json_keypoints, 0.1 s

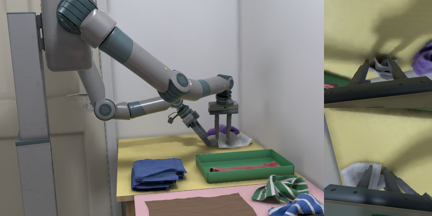R 708 -12 827, 5 18 -98, -97 26 0, 39. L 675 75 785, 55 -27 -79, 44 90 0, 63. Base. Camera -44 -1545 1267, 29 94 -17, 95 -30 -5
{"right": {"points": [702.6, -34.4, 944.7, 736.5, -20.0, 826.8, 679.8, -4.8, 827.0]}, "left": {"points": [609.6, 107.3, 880.3, 693.3, 111.6, 785.1, 656.9, 37.5, 785.5]}, "base": [0.0, 0.0, 0.000]}

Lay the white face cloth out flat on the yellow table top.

{"right": {"points": [703.4, -27.3, 939.3, 738.1, -12.9, 821.5, 681.3, 2.3, 821.4]}, "left": {"points": [610.8, 104.7, 875.6, 694.8, 108.8, 781.3, 660.3, 37.1, 780.9]}}
